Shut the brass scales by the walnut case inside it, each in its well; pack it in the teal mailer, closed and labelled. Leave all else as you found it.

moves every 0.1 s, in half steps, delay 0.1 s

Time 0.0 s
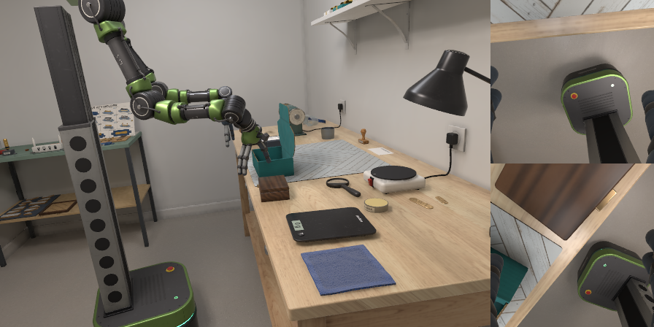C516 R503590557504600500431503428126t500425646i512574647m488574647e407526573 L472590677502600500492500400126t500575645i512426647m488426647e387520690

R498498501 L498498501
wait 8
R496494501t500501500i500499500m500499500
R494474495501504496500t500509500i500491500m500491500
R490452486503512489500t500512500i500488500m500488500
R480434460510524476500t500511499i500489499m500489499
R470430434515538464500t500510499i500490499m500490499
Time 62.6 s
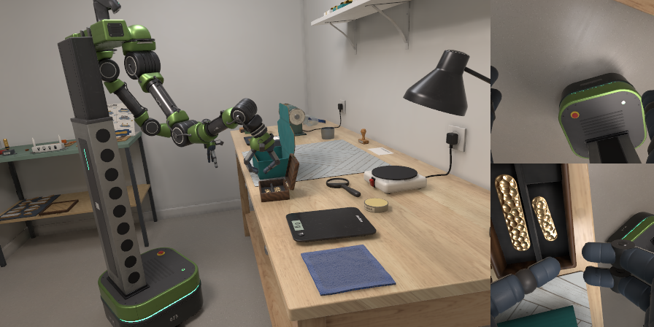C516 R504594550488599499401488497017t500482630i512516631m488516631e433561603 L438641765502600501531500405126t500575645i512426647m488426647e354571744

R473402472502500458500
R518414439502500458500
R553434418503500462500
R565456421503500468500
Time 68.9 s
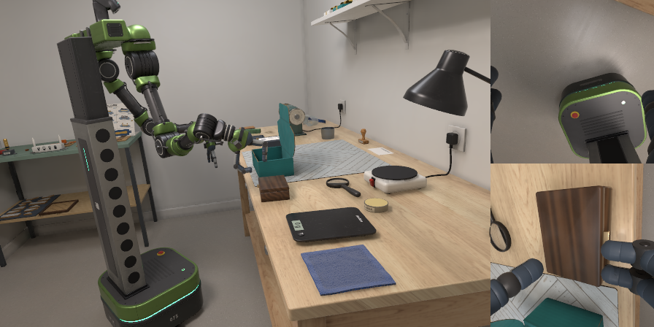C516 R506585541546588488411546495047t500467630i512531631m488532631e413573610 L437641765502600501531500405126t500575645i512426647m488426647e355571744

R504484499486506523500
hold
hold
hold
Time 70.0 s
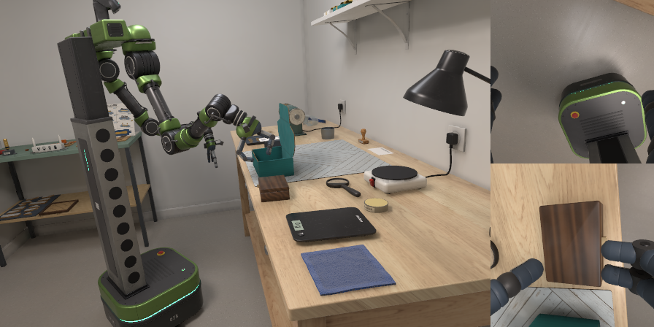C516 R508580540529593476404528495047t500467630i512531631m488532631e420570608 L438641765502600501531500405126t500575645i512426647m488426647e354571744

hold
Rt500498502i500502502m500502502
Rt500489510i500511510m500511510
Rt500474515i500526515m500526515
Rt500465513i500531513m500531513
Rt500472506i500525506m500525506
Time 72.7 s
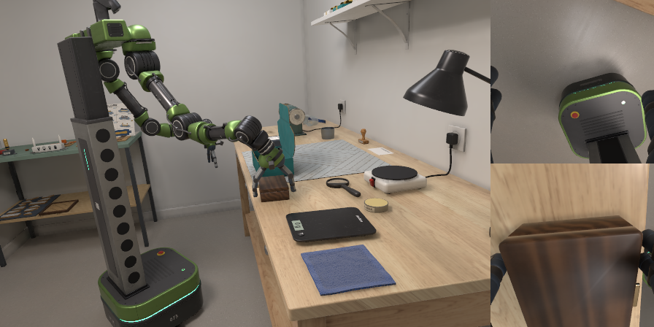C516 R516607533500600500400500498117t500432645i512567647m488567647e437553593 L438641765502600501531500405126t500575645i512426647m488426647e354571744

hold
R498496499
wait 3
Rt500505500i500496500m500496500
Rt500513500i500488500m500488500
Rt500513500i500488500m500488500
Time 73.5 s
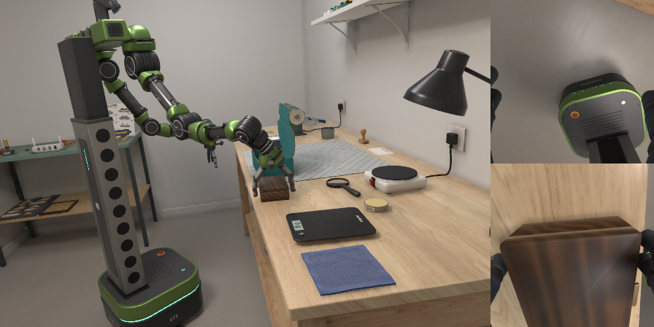C516 R516607533500600500400500498111t500436645i512564647m488564647e437552593 L438641765502600501531500405126t500575645i512426647m488426647e354571744

Rt500512500i500489500m500488500
Rt500501500i500501500m500499500
Rt500511501i500493501m500492501
Rt500523500i500483501m500483501
Rt500531498i500476500m500476500
Rm500475500
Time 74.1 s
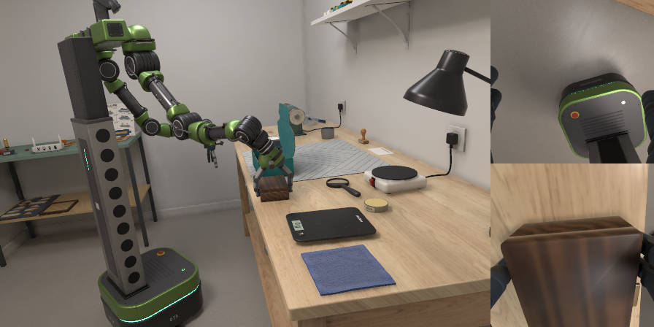C516 R517607533500600500400500498094t500445645i512557647m488557646e437552593 L438641765502600501531500405126t500575645i512426647m488426647e354571744

Rt500531498i500474500m500473500
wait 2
R498490501 L499476490495506489500
R498480501 L503450476491514478500
R496460501 L510424447488520466500
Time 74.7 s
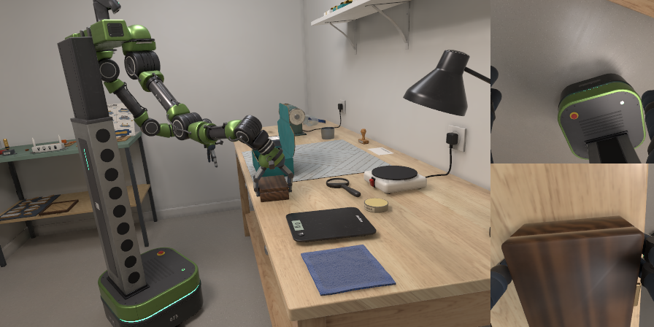C516 R517607533500600500400500498093t500446645i512557647m488557646e437552593 L438639764505600499530498405126t500575645i512426647m488426647e354572743

R496442501 L517408422486524460500
R496422507 L522402402486524460500
R496408516 L526402395489522462500
R495406535500498500500 L526406388490520465500
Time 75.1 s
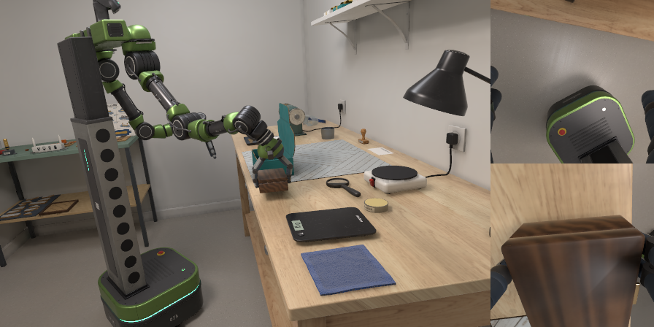C516 R516595534500600500400500498093t500446645i512557647m488557646e437553593 L443621748529595489512485402126t500575645i512426647m488426647e345576737

R495412554 L528410388491518467500
R492424573502496499500 L527412386493516469500
R491434584 L529412385493516469500
R491444590 L529414383493516469500
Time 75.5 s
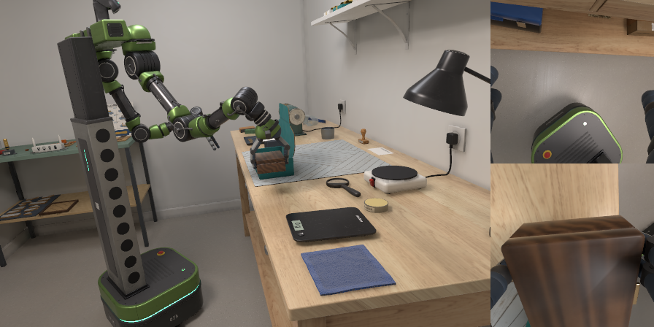C516 R516581545501600499400501496093t500446645i512557647m488557646e437556598 L448606728545587481499480402126t500575645i512426647m488426647e342578732

R490452595502498501500 L529416383495514470500
R491458596 L529418383495514470500
R489464599501496502500 L529418383495514470500
R490470601 L530418381495514468500
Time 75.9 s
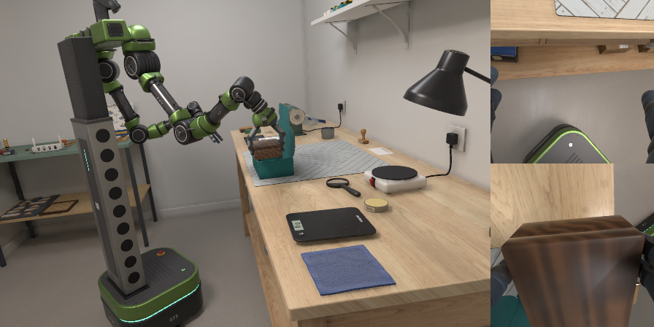C516 R515574562500600500400500495093t500446645i512557647m488557646e436561606 L454591707558577475486479403126t500575645i512426647m488426647e342578728

R488476603 L530420381497512468500
R489480605502498499500 L529422379498512465500
R489486605 L529422379498512463500
R491492605502496499500 L529424379499514461500
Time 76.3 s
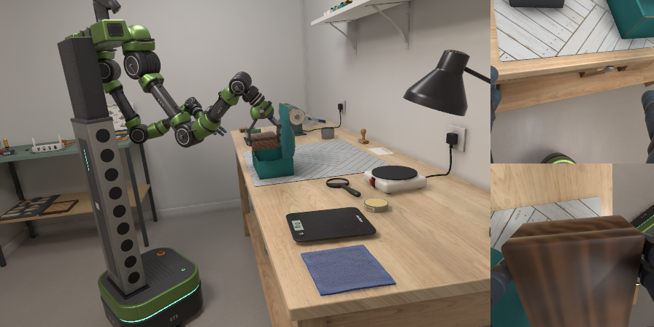C516 R513571578500600499400500494093t500446645i512557647m488557646e435564612 L460579688569566470477481405126t500575645i512426647m488426647e344577724

R490500603 L529426379500514456500
R490510601 L530432381501514448500
R488522595502498501500 L528442388502514441500
R490530574502496499500 L518462418501512446500
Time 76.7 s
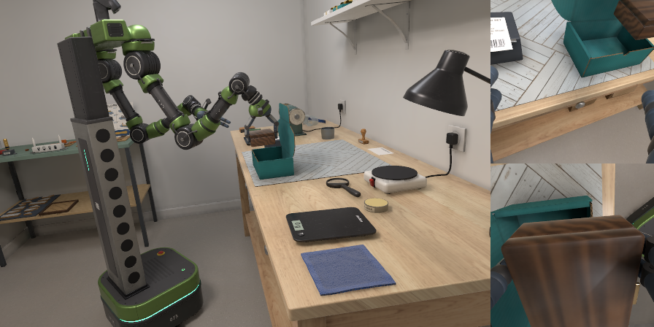C516 R512572596500600499400500492093t500446645i512557647m488557646e432568621 L466566666582545464465490407126t500575645i512426647m488426647e348576719

R493530548 L509482452502508456500
R496520522 L501494481500504473500
R496508509
hold
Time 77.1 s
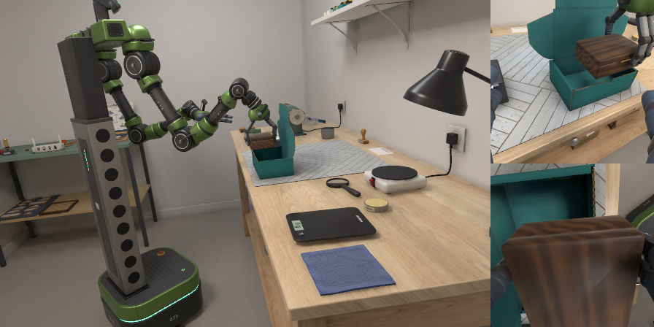C516 R512577604500600500400500491093t500446645i512557647m488557646e428572627 L468562658588525460459500409126t500575645i512426647m488426647e347576716

hold
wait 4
L494496500
hold
hold
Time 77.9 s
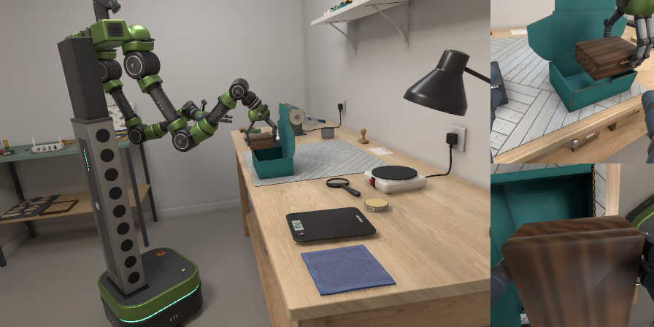C516 R512577604500600500400500491093t500446645i512557647m488557646e427572627 L468562658588524460459500409126t500575645i512426647m488426647e347576716

hold
hold
R511502503
R528508504
R547518505502498501500
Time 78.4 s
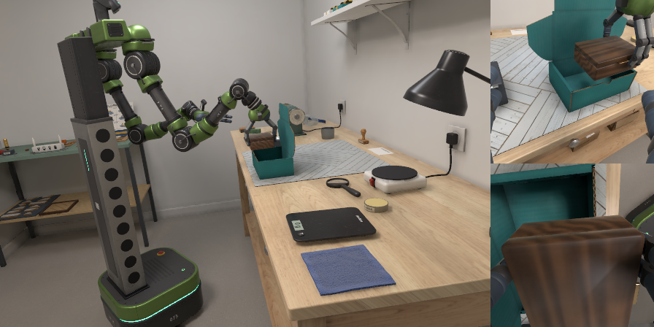C516 R512578604500600500400500491093t500446645i512557647m488557646e428572627 L468562657588524460459500409126t500575645i512426647m488426647e346576716

R556530505
R543546504
R522560504499500498500
R505570503
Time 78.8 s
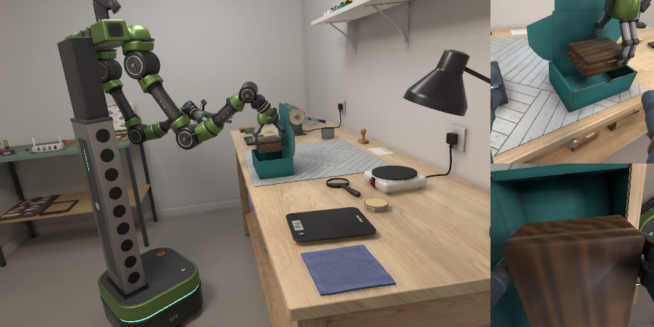C516 R521583605499600501401499490093t500446645i512557647m488556646e432570627 L468562657588524460459500409126t500575645i512426647m488426647e347576716

R498572501
R496568501
R496564501
R498550501
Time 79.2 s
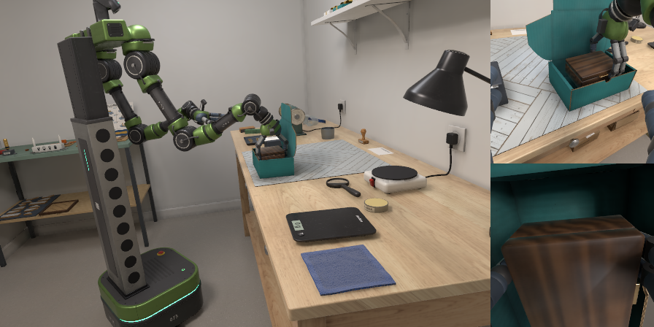C516 R522596605500600500401500490093t500446645i512557647m488556647e428572628 L468561657588524460459500409126t500575645i512426647m488426647e346576716

R496538499
R496524499
R496514499
hold
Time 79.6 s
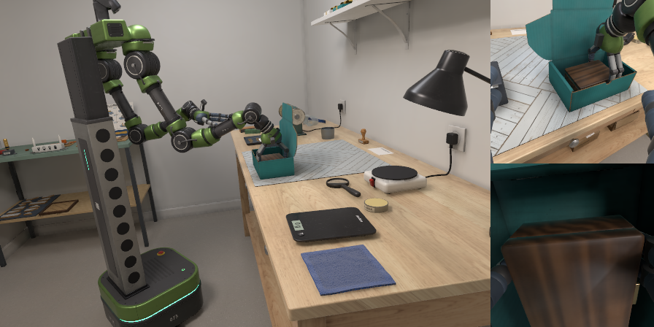C516 R522604605500600500401500490093t500446645i512557647m488556647e425573629 L468562657588524460459500409126t500575645i512426647m488426647e347576716

R498502501
hold
hold
hold
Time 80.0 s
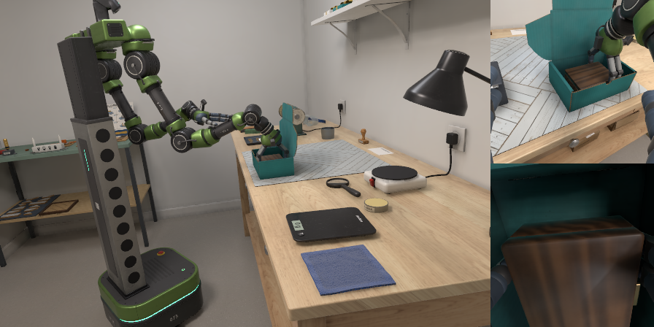C516 R522605605500600500401500490093t500446645i512557647m488556647e425573629 L468562657588524460459500409126t500575645i512426647m488426647e347576716

Rt500523499i500481500m500480500
Rt500508501i500493501m500493501
Rt500499500i500501500m500501500
Rt500498500i500502500m500502500
Rt500497500i500503500m500503500
Ri500503500m500503500
Rt500499500i500503500
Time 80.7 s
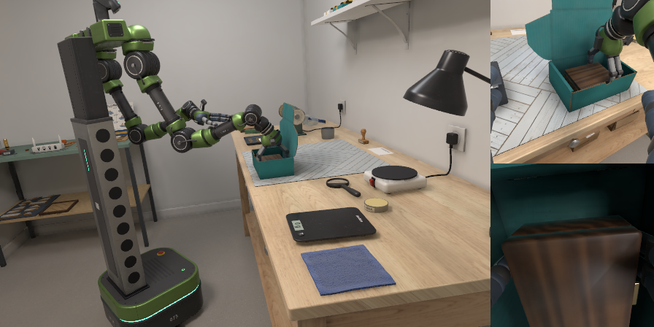C516 R522605605500600500401500490100t500442645i512559647m488559647e425573629 L468562657588524460459500409126t500575645i512426647m488426647e347576716

Rm500503500
Ri500503499
Ri500503499m500503499
Ri500504499m500503499
hold
R496496499t500499499m500504499
R496488499i500504499
R496474499t500498499i500505499m500504499
R498452501m500504499
R498432501m500504499
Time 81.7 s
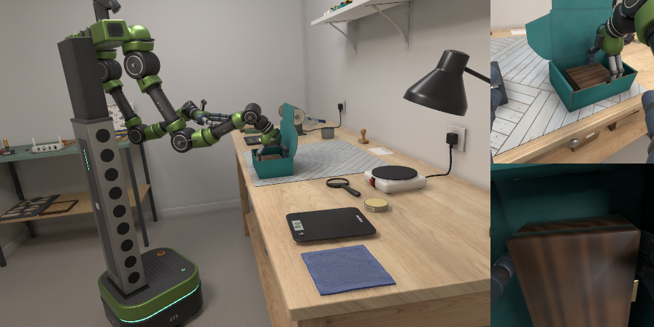C516 R522603605501600500401501490101t500442645i512561647m488560647e425573629 L468562657588524460459500409126t500575645i512426647m488426647e346576716

R498412501t500498500
R492400500i500501499m500501499
R466392497i500496500m500496500
R436394494t500499500i500495500
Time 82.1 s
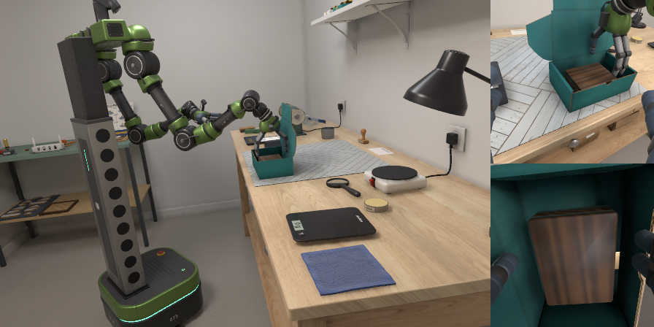C516 R522588605501600500401501490106t500440645i512563646m488563646e429571628 L468562657588524460459500409126t500575645i512426647m488426647e346576716

R427410492t500500501
R438432493
R462462497
R481484499
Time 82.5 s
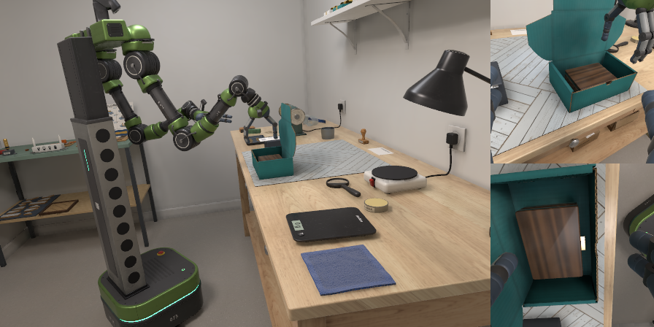C516 R510573604501600500401501490102t500440646i512559646m488559646e429571626 L468561657588524460459500409126t500575645i512426647m488426647e346576716

hold
hold
hold
hold
B499495494
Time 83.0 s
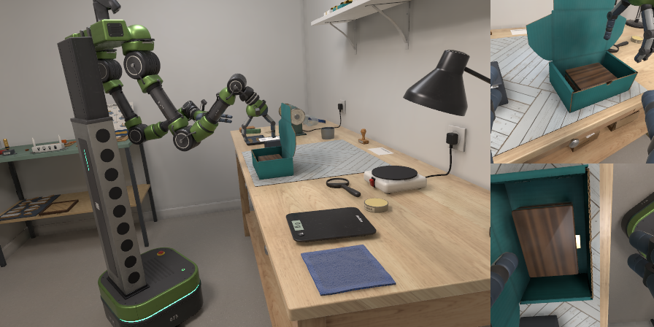C516 R510573604500600500401500490102t500440646i512559646m488559646e429571626 L468562657588524460459500409126t500575645i512426647m488426647e347576716

B497487485
B495477473
B492468463
B490460454
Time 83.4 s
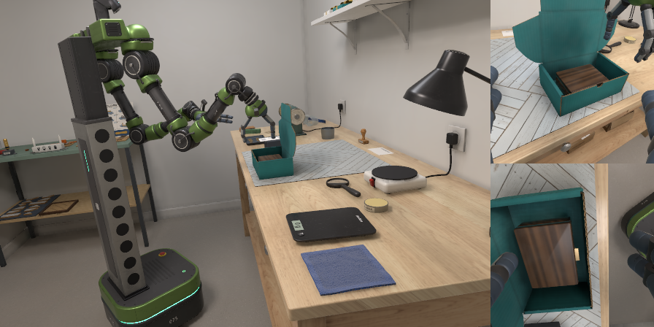C516 R509572594500600500400500494102t500440646i512559646m488559646e429571617 L469561649587524456455499411126t500575645i512426647m488426647e351576711

B488454446
B486449439
B485445435
B484443433
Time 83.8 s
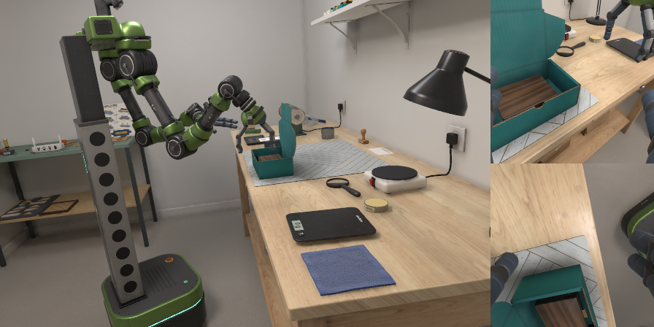C516 R502573542500600500401500512102t500440646i512559646m488559646e427571576 L473562603577524441440500420126t500575645i512426647m488426647e369576684

B484443432
B484444432
B485447436
B486451441
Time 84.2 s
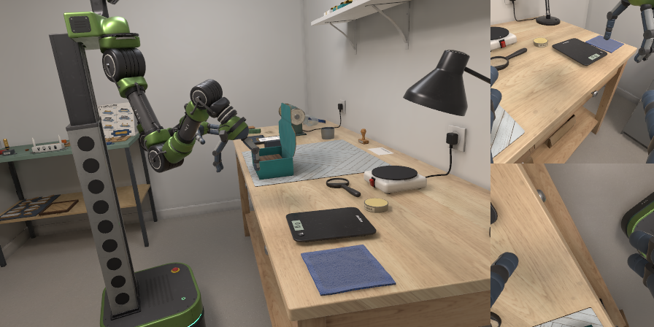C516 R486573494500600500404500530102t500440646i512559646m488559646e420571546 L468562559566524429427500432126t500575645i512426647m488426647e379576661

B488456448
B491463456
B493471465
B495480475
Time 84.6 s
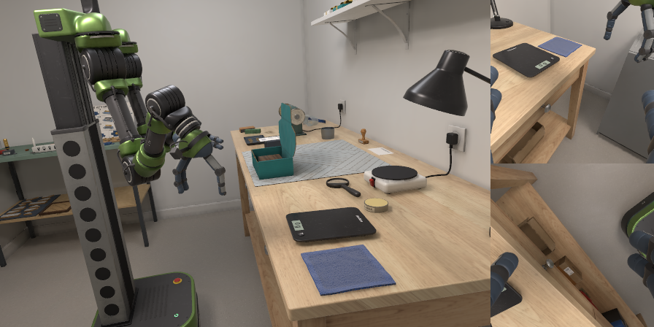C516 R462573451501600500411500545102t500440646i512559646m488559646e405571512 L456562519553524419416500446126t500575645i512426647m488426647e386576633

B498489487
hold
hold
hold
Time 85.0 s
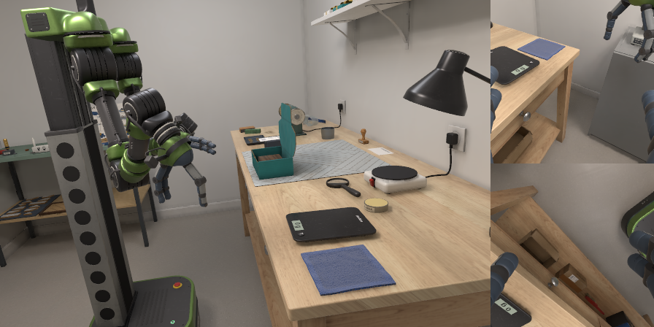C516 R456573443501600500413500549102t500440646i512559646m488559646e403571508 L453562511550524417414500449126t500575645i512426647m488426647e387576629

hold
hold
hold
hold
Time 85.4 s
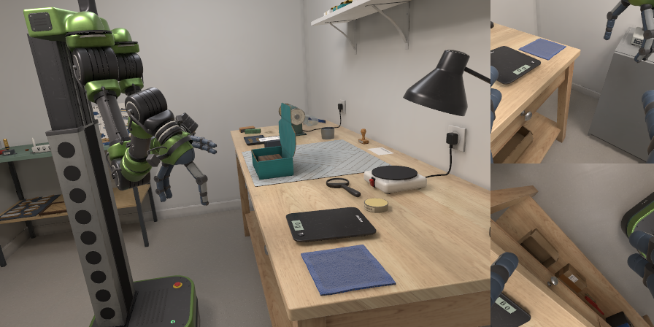C516 R457573444500600500412500548102t500440646i512559646m488559646e403571508 L453562512550524417414500449126t500575645i512426647m488426647e387576629

hold
hold
hold
hold
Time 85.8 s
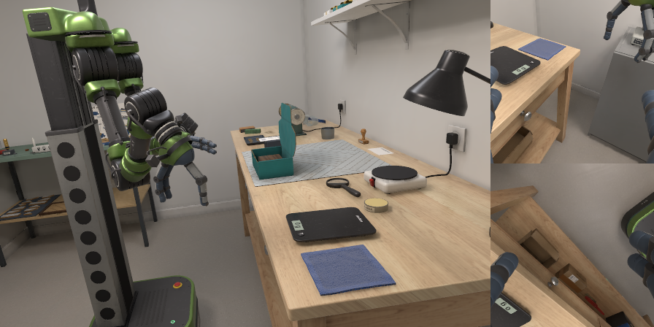C516 R457572444500600500413500548102t500440646i512559646m488559646e403571508 L453561512550524417414500449126t500575645i512426647m488426647e387576629

hold
R494480514500480494500 L504498515505488503500t500492500i500509500m500509500
R491462534500460485500 L514498535510476507500t500488500i500512500m500512500
R504444570500440479500 L526498559513468509500t500489500i500511500m500511500
